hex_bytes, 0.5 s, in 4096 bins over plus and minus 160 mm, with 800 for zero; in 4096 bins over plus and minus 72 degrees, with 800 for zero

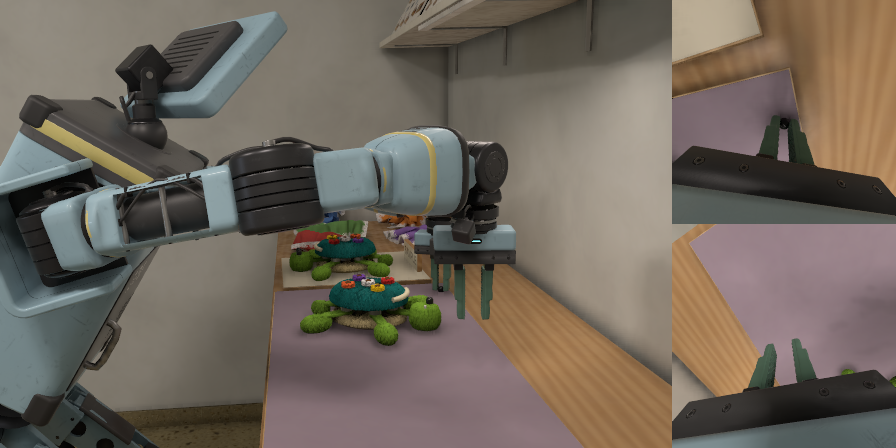R 189 302 856, 0 100 -1, -99 0 14, 23. L 224 412 1342, 0 100 -1, 93 0 -38, 13. Base. Camera 440, -1 19 98, 100 3 0

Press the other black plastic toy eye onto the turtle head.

800800800800800800CA57FB800658800800800FFF800800800
